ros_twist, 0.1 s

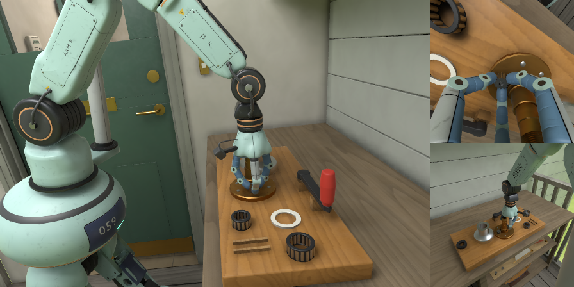R 441 116 73, -1 0 -100, -36 93 0, 18, tips 0 -18 145, 14 8 144, -14 8 144. Camera 587 -465 414, -36 87 -34, 93 34 -11

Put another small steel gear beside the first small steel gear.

twist: {linear: {x: 0.001, y: 0.001, z: -0.009}, angular: {x: 0.00, y: 0.00, z: 0.00}}
gripper: {position: 0.003}
thumb: {thumb_x: 0.000, thumb_y: 0.000, thumb_z: 0.000}
index: {index_x: 0.000, index_y: 0.000, index_z: 0.000}
middle: {middle_x: 0.000, middle_y: 0.000, middle_z: 0.000}
